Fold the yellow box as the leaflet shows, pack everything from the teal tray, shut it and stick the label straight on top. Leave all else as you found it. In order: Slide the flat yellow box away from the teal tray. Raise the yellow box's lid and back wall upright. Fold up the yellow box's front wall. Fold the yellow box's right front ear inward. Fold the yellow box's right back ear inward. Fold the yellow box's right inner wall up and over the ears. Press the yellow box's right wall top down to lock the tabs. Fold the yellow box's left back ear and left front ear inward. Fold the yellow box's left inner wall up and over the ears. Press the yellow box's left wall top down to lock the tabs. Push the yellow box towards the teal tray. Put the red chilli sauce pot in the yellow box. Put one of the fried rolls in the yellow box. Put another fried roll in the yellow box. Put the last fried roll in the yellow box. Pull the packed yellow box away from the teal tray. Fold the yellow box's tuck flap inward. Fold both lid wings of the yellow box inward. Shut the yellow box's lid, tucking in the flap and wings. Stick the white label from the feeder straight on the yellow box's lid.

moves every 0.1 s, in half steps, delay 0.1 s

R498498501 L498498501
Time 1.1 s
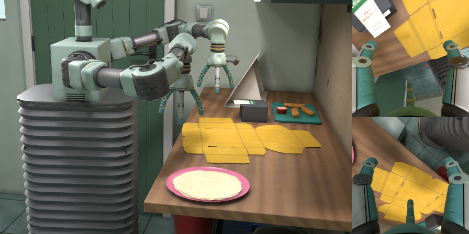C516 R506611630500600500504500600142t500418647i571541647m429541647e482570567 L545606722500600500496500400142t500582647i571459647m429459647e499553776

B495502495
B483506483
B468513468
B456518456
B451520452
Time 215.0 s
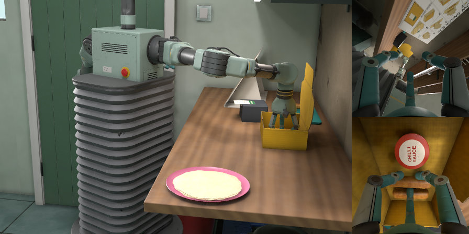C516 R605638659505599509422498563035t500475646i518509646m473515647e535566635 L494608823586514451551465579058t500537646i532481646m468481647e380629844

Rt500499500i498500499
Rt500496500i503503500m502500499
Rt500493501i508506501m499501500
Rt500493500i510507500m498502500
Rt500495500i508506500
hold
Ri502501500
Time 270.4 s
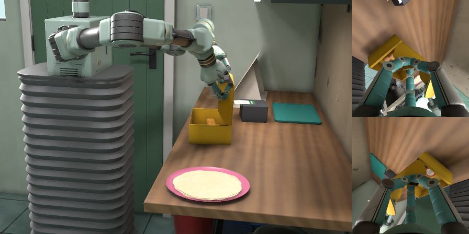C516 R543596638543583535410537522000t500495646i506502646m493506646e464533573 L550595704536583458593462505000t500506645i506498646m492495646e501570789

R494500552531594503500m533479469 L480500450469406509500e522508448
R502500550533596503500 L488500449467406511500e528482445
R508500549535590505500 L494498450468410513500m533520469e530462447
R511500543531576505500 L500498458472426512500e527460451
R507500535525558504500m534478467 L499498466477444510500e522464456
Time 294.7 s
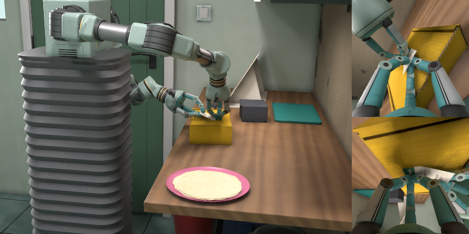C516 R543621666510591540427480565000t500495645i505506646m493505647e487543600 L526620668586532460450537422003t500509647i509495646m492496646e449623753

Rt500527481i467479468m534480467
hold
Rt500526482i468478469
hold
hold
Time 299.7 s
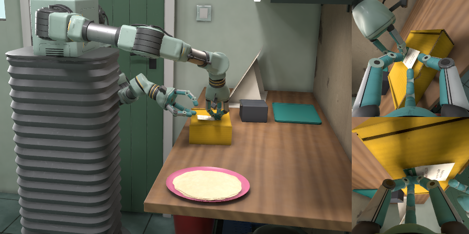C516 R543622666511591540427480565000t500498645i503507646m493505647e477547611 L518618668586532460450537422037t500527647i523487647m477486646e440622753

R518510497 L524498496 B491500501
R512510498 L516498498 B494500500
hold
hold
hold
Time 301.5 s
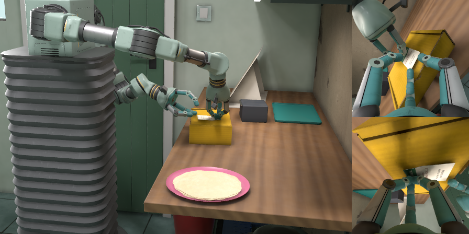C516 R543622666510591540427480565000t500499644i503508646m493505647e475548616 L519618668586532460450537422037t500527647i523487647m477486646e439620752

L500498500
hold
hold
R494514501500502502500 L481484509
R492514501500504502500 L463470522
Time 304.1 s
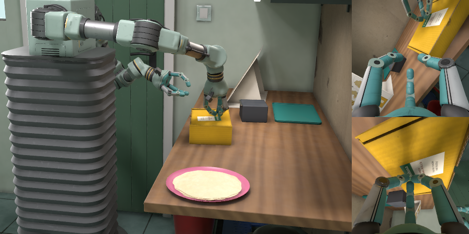C516 R542619666511595528438485577012t500485645i511507645m488507645e476541617 L512608711586532460450537422037t500527647i523487647m477486646e431612794

R484494502462522514500
R486500500464520514500
R488508502473514510500i501500500
R492518499
R494524499
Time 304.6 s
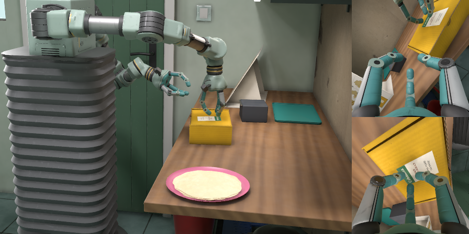C516 R539618666504600503450500587026t500479647i518511647m482511647e479536630 L512608711586532460450537422037t500527647i523487647m477486646e431612794

R495528497
R496526499
R496522499
R496522499
R496522499500500500500
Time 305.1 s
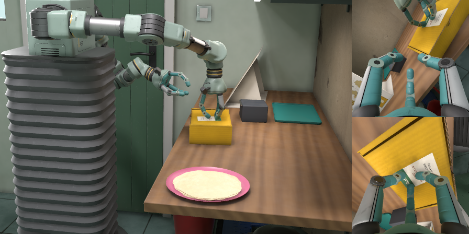C516 R539622666504600500451502587026t500479646i518511646m482511646e479538633 L511608711586532460450537422037t500527647i523487647m477486646e431612794

hold
R496518499m500499500
R496506499t500504499i496497499m504497499
R496492499t500507497i491495496m509494496
R494480499t500510496i488493494m512493494
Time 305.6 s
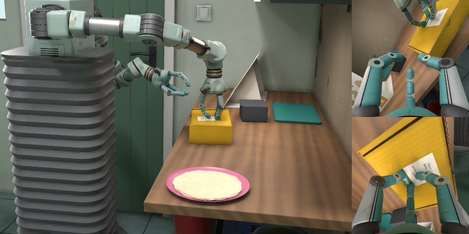C516 R539622666504600499452502587024t500479646i517510646m483510646e479539634 L512608711586532460450537422037t500527647i523487647m477486646e431612794

R486470500i491495496m509495496
R465470499t500494503i507504504m493504504 L494496499500500500500
R443482501m490506505 L494496499
R445500498
R461514498
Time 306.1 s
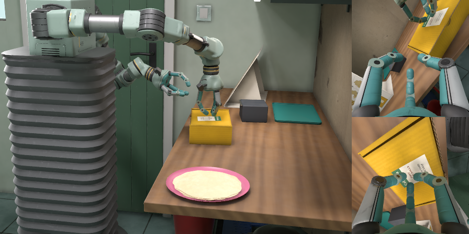C516 R534619666504600500451502587021t500480646i516509646m485509646e478534629 L512608711586532460450537422037t500527647i523487647m477486646e431612794

R481524497
R492528499
R496526499
R496522501
R496522499
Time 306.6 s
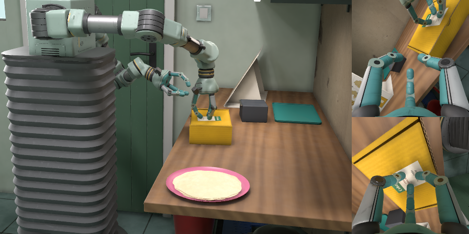C516 R531622666504600500452502587026t500479647i518510646m482510646e478534626 L512608711586532460450537422037t500527647i523487647m477486646e431612794

hold
hold
R496520499m499500501
R496506499
R494492499m499500501
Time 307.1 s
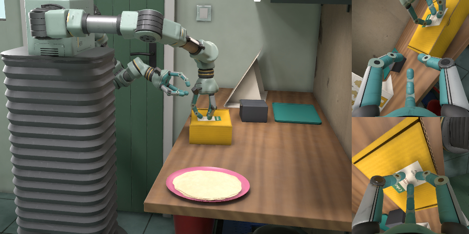C516 R531622666504600500452502588026t500479646i518510646m482510646e478535627 L512608711586532460450537422037t500527647i523487647m477486646e431612794

R492482499
R486472500
R468472501
R447482500
R449498500
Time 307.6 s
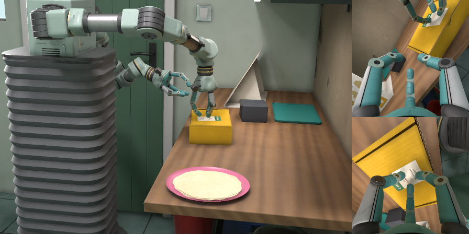C516 R529619666503600500451502587027t500479647i519511647m481510647e478532625 L512608711586532460450537422037t500527647i523487647m477486646e431612794

R463514498
R484524498
R492530499
R498528498
R498522498
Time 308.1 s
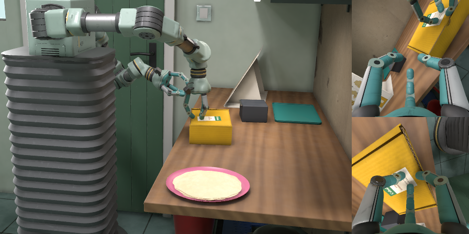C516 R524622666504600500452502587026t500479647i519511647m482510647e477532621 L512608711586532460450537422037t500527647i523487647m477486646e431612794

R496522499
hold
Ri499500500
hold
hold
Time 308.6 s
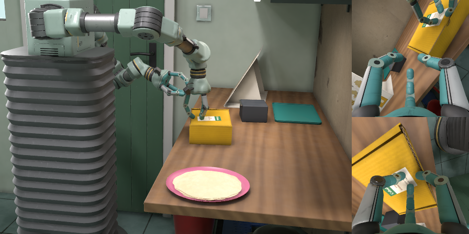C516 R524622666504600500452502588026t500479646i519511646m482510646e477533622 L511608711586532460450537422037t500527647i523487647m477486646e431612794

hold
R496506499 L502490516t500505500i504498500m496498500
R496488499t500494501i503503501m495503501 L505482534t500513500i511493500m488494500
R495462497t500484500i512508500m486508500 L506476550t500516500i514492500m486492500
R493436491502500502500t500472500i523514500m476514500 L505472558e505456562
R480416465508500499500t500480499i517510499m481511499 L501470559e504450564
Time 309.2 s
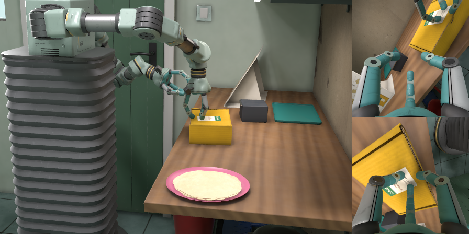C516 R524622666503600500452502587035t500474647i521513647m478512647e477532621 L513606715586532460450537422057t500538647i531482647m469482646e431609797

R461414429516500498500t500491500i510505500m491506500 L501468559
R447426393526500498500t500501500m499501500 L503468558
R438438372530500497500i500499500 L505470556
R434448362534500499500m501499500 L506472554
R434452362534500499500 L506474552
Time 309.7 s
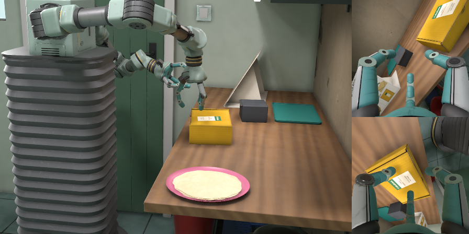C516 R518607654505599510451493587072t500456647i538522647m462522647e468522601 L514601726586532460450537422070t500543647i537479647m463478646e431600810

R434454362534500499500e381506354 L504480540
R435456368532500497500
R442460385528500498500
R454468408522500499500
R469480440514498500500
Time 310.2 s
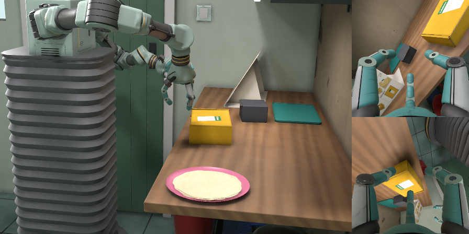C516 R506599628506595531451475584071t500457647i538521646m462522647e445523573 L515598733586532460450537422070t500543647i537479647m463478646e429593817

hold
hold
hold
hold
hold
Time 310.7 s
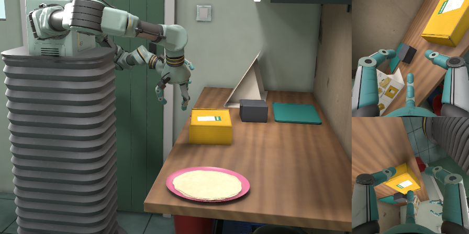C516 R502596621506593537451470582071t500457647i538521646m462522647e438524567 L515598733586532460450537422070t500543647i537479647m463478646e430593817

hold
hold
L496498501
R498498498 L496498501
hold
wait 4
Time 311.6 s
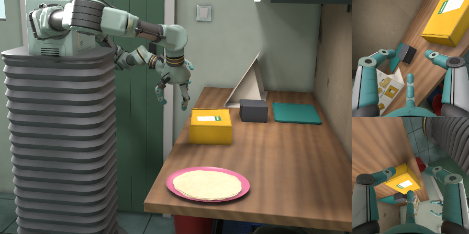C516 R502596621506593537451470582071t500457647i538521646m462522647e438524567 L514598733586532460450537422070t500543647i537479647m463478646e429593817

hold
hold
hold
hold
hold
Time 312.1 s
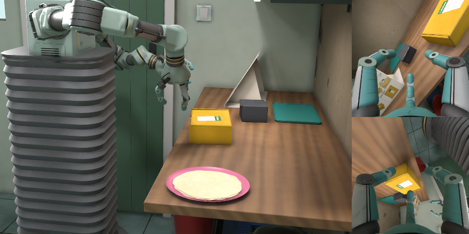C516 R502597621506593537451470582071t500457647i538521646m462522647e438524567 L514598733586532460450537422070t500543647i537479647m463478646e429593817

done
